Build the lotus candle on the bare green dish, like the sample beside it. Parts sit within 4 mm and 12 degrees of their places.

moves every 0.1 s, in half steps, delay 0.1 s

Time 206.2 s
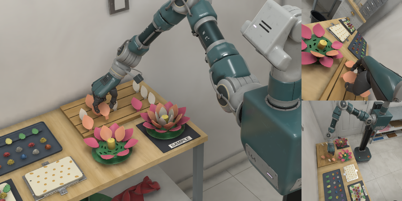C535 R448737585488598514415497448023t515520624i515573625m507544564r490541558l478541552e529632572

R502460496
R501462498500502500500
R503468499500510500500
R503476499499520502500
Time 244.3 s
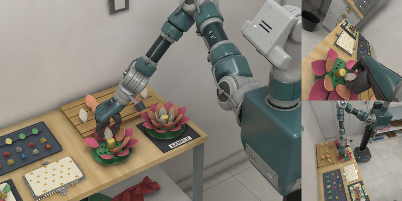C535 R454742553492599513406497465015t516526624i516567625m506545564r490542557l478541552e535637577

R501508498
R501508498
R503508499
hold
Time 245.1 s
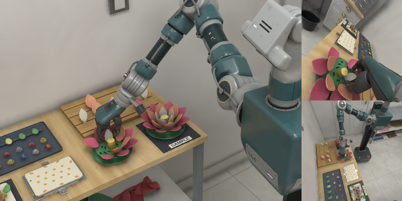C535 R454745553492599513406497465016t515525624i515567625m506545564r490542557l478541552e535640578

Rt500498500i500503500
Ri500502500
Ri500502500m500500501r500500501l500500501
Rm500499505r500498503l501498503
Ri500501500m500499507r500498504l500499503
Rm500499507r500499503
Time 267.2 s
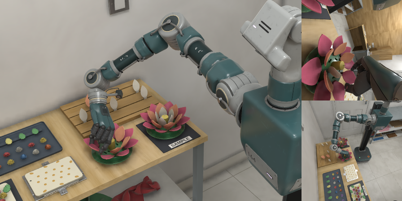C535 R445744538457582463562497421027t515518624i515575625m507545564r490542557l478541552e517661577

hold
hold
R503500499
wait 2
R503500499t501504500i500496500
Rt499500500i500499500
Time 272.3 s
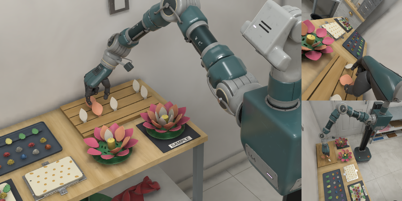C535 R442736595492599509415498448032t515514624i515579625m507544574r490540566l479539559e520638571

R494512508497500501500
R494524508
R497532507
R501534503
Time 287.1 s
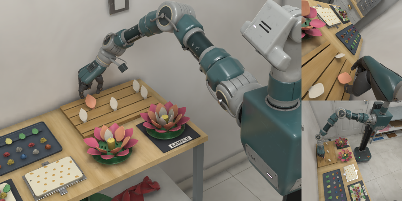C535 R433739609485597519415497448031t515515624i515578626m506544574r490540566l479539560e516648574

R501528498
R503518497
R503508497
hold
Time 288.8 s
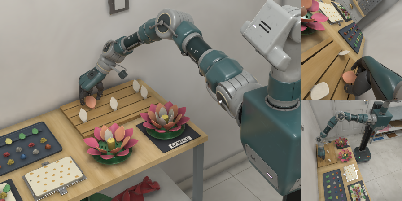C535 R433746610485597519415497448030t515515624i515578626m506544574r490540566l479539560e515655575

R505500498t500503500i500497500
R503500497t500505500i500494500
Rt500505500
Rt500504500
Ri500496499
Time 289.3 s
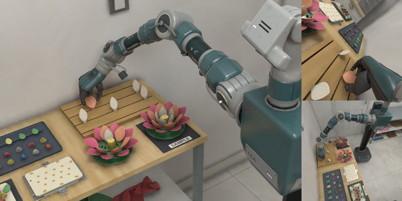C535 R433746610485597519415497448025t515519625i515574626m506544574r490540566l479539560e515655575

Rt500506499i501492498m500500497r500500497l500500498
hold
R504496495505500504500t500508499i500492499m500500497r500500497l501500497
R506494496508500506500i500493499m500500497r500500497
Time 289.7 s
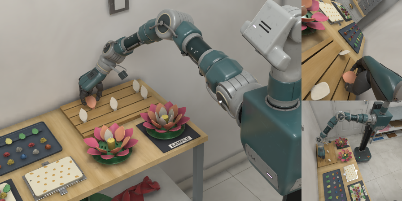C535 R433746610485597519415497448024t515519624i515572625m506544572r490540564l479540558e516654575

R507490494507500505500m500500497r500500497l501500498
R506490496505500502500i501493499m500500497r500500497l500500498
R503492497
R503496497m500500497r500501498l500500498
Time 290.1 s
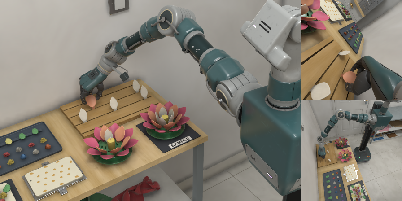C535 R433745609482595524415498447023t515519625i515572625m506544568r491540560l479540555e517651575

hold
hold
Rm500501498r499501498l500501499
hold
hold
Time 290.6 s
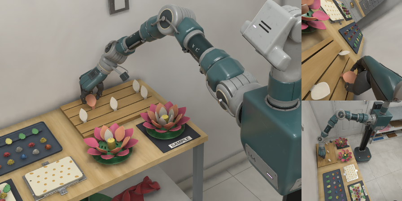C535 R433744609482595524415498447024t515520625i515572625m506545564r490542558l478540553e517651575

R503496497501500503500
R504496495503500503500
R506492496
R505488498502500501500
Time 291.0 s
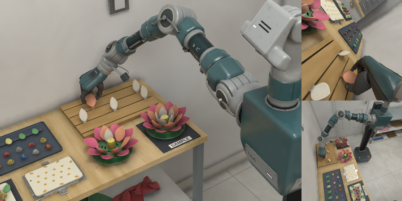C535 R433744609481595525415497447024t515520625i515572625m506545564r490542557l478541553e518650575

R503480497502500501500
R503476497
R503470497e494486493
R503466499e495484491
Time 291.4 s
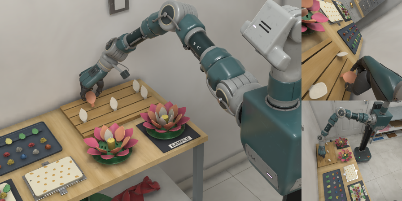C535 R433739609481595526415497447024t515520625i515572625m506545564r490542557l478541553e518646574

R503462499e494480489
R503460497e498480490
R503458497
R504462495
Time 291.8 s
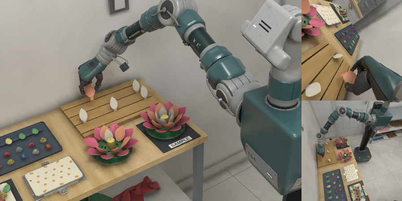C535 R433731609481595526415497447024t515520625i515572625m506545564r490542557l478541553e518640572

R507470484500494500500
R510476467500486500500
R517484442502476501500
R522490416502466501500
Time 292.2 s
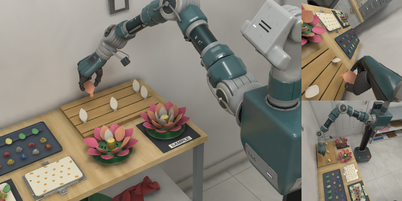C535 R434726604479595525419498441024t515520625i515572625m506545564r490542557l478541553e520636570

R527496394500456500500
R531498380500448500500
R531498376502446501500
R529500375502446501500
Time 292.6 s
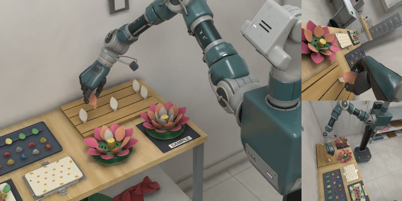C535 R440726577470594517448499415024t515520625i515572625m506545564r490542557l478541553e525629569

R527500379500448500500
R528500386500452500500
R523502408500460500500
R517506431500470500500
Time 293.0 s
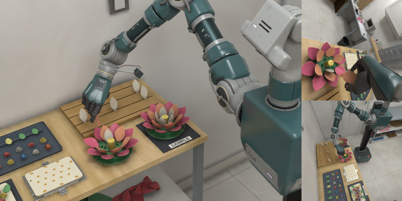C535 R445726553466594507481500402024t515520625i515572625m506545564r490542557l478541553e525627567

R511510459497482501500
R507508479497492501500
hold
R503500497
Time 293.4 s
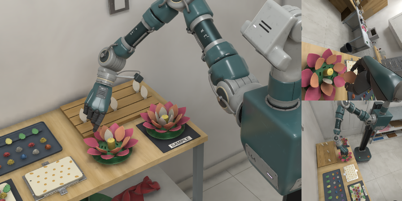C535 R446728547465594503489499401024t515520625i515572625m506545564r490542557l478541553e524628567

hold
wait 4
R502500501
hold
hold
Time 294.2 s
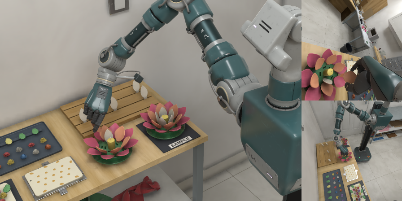C535 R446728547465594503489499401024t515520625i515572625m506545564r490542557l478541553e524628568

hold
R501500498
R500504500501498498500
R498516504502498496500
R496526505502500495500
R497536503
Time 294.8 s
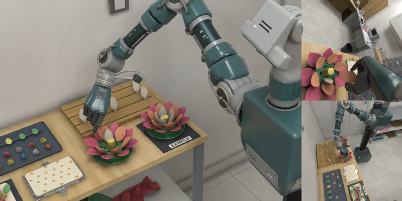C535 R445731547467594503490500401024t515520625i515572625m506545564r490542557l478541553e521630568

R499542502501500498500
R502538501
R503530499
R503518499500500500500
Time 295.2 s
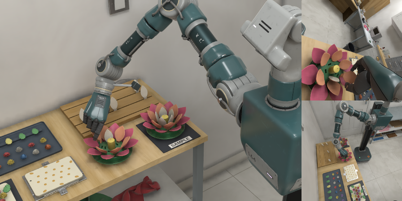C535 R445739548469595504490500401024t515520625i515572625m506545564r490542557l478541553e518635569

R503508499
R503502499
hold
hold
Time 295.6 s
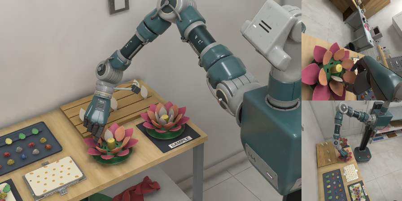C535 R445741548469595504490500401024t515520625i515572625m506545564r490542557l478541553e517637570

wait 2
R504500495501500503500
R507502494502500505500
R506504496
R503506497
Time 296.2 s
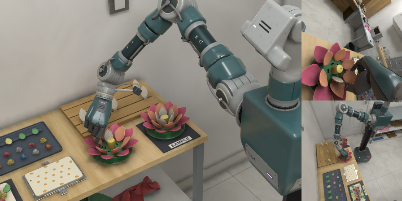C535 R445742548467594504490501401024t515520625i515572625m506545564r490542557l478541553e518637570

R503506497
R503502499
hold
hold
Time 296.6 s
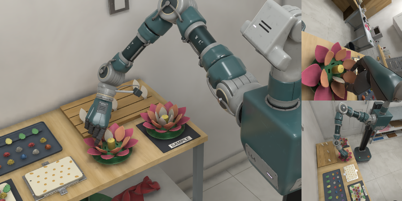C535 R445743548467594504490501401024t515520625i515572625m506545564r490542557l478541553e518638571

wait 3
R503500499t500504499i500496499
Rt500499500i500499500
Ri500501500
Rt500498500i500502500
Rt500498500i500502500
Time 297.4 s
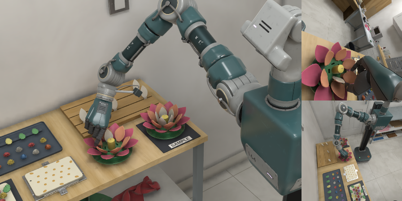C535 R445743548467594504490501401025t514519624i515574625m506545564r490542557l478541553e518638571

Rt500496500i500503500
Rt501496500
hold
Rt502496500i501502500
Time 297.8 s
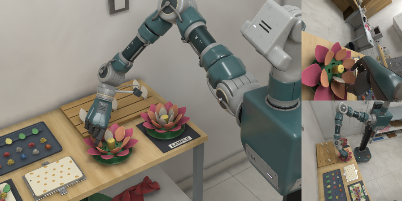C535 R445743548467594504490501401029t514516624i514576625m506545564r490542557l478541553e518638571

hold
Rt501499500
hold
Rt500501500
R503498497
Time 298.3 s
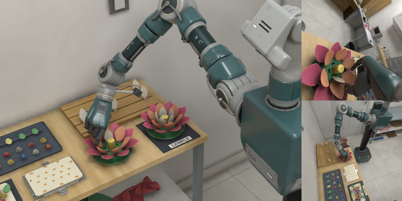C535 R445743548467594504490501401031t515514624i515577625m506545564r490542557l478541553e518638571

R503496497
R503490499i500501500
R503484499
R503476499t500501500m500499503r500500502l500500502e498484490
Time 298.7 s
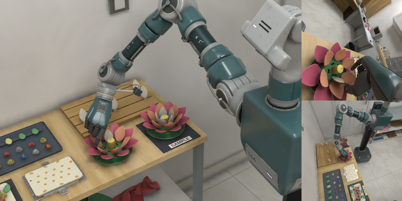C535 R445742548467594504490501401031t515515624i515577625m506545564r490542557l478541553e518637570

R503470499m500499505r500498503l501498503
R504470502t500502500m500500506r500499506l501498503
R507472505500502500500m500500506l501499503
R513480519501508498500t500505500i500495500m500500506r500500505l500500504
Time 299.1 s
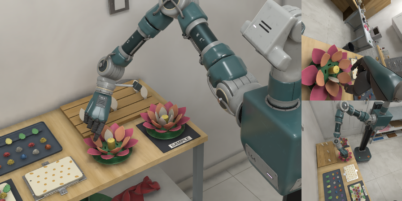C535 R445736548467594504489501401029t515516624i515577625m506544571r490540563l479539556e520632568

R523488536500514496500t500503500i500497500m500499503
R535494559498522495500t500507499i500493499m500500498r500500499l500501499
R547496582497532492500t500499500i499500500m500500501r500500501l500500501
R558498597495538491500t500503500i500496500m500500501r500501500l501500500
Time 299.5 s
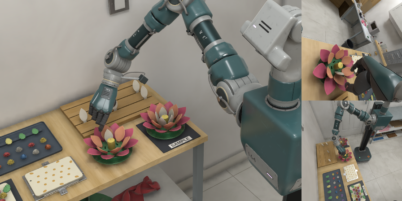C535 R453734561473596508473501404021t515522624i515572625m507544572r490540564l478539558e526629569

R561498604495540491500t500499501i500501501r500500502l500500502
R562498606493540490500t500504500i500496500r501500500l501500500
R562498608493540490500t500499500i500501500r500500501
R562498608493540490500t500499500
